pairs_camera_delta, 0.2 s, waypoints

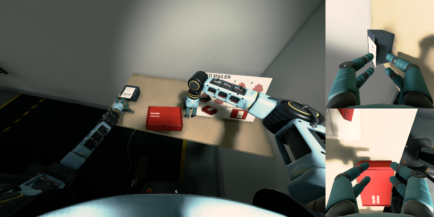R 151 17 640, 0 60 80, -4 80 -60, 44, tips 19 -30 131, 19 30 131, -19 31 131, -19 -30 131. L -281 -49 785, 5 -53 85, -2 85 53, 25, tips 19 21 131, 19 -21 131, -19 -21 131, -19 21 131. Base. Head 0 52. Camera 668, 0 -61 -79

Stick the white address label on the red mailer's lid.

R: position x=+0 y=+0 z=+1 rotation rx=+0.1 ry=-0.6 rz=-0.2 grip=+1 thumb thumb_x=+0 thumb_y=+0 thumb_z=+0 index index_x=+0 index_y=+0 index_z=+0 middle middle_x=+0 middle_y=+0 middle_z=+0 ring ring_x=+0 ring_y=+0 ring_z=+0 | L: position x=+1 y=-11 z=+10 rotation rx=-0.6 ry=+0.2 rz=-0.1 grip=-1 thumb thumb_x=+0 thumb_y=+0 thumb_z=+1 index index_x=+0 index_y=+0 index_z=+0 middle middle_x=+0 middle_y=+0 middle_z=+0 ring ring_x=+0 ring_y=+0 ring_z=+0 | base forward=+0 left=+0 turn_left=+0.0 | head pan=-0.6 tilt=+0.0
